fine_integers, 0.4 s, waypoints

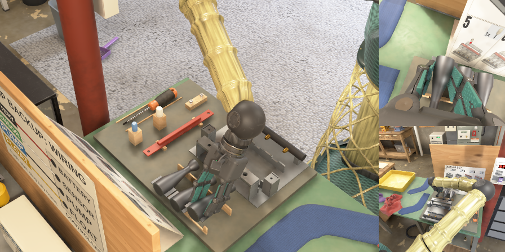R 839 -283 95, 47 -12 -87, -26 -97 0, 41. Camera 1481 71 1108, -59 -37 -72, -54 84 1
83937,-28275,9480,29546,-3883,7712,4088

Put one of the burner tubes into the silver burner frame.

80973,-27423,13355,29522,-3889,7694,2804
